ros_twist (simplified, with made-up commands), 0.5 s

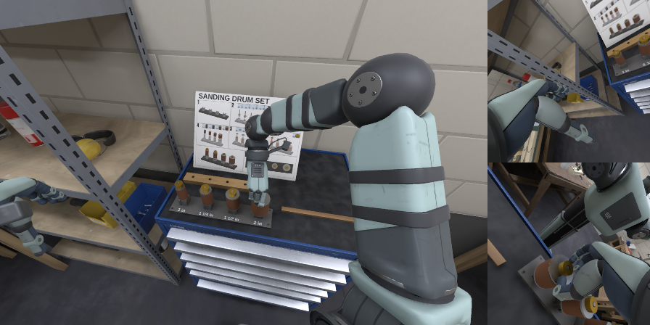R 411 -203 102, -1 0 -100, -90 43 1, 19, tips 14 18 91, 14 61 92, 5 36 62, -8 34 55. L 399 200 272, 1 -1 -100, -100 0 -1, 81, tips 13 10 103, 18 -89 104, 3 -89 105, -11 -90 102. Base. Camera 131 -31 547, 67 -29 -68, -39 -92 0

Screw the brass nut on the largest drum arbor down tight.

right_twist: {linear: {x: -0.001, y: -0.002, z: 0.000}, angular: {x: 0.00, y: 0.00, z: 0.02}}
right_gripper: {position: 0.014}
right_thumb: {thumb_x: 0.002, thumb_y: 0.009, thumb_z: 0.000}
right_index: {index_x: 0.001, index_y: -0.009, index_z: 0.000}
right_middle: {middle_x: 0.000, middle_y: 0.000, middle_z: 0.000}
right_ring: {ring_x: 0.000, ring_y: 0.000, ring_z: 0.000}
left_twist: {linear: {x: -0.001, y: -0.002, z: 0.001}, angular: {x: 0.00, y: 0.00, z: 0.00}}
left_gripper: {position: 0.081}
left_thumb: {thumb_x: 0.000, thumb_y: 0.000, thumb_z: 0.000}
left_index: {index_x: 0.000, index_y: 0.000, index_z: 0.000}
left_middle: {middle_x: 0.000, middle_y: 0.000, middle_z: 0.000}
left_ring: {ring_x: 0.000, ring_y: 0.000, ring_z: 0.000}
cmd_vel: {linear: {x: 0.000, y: 0.000}, angular: {z: 0.000}}
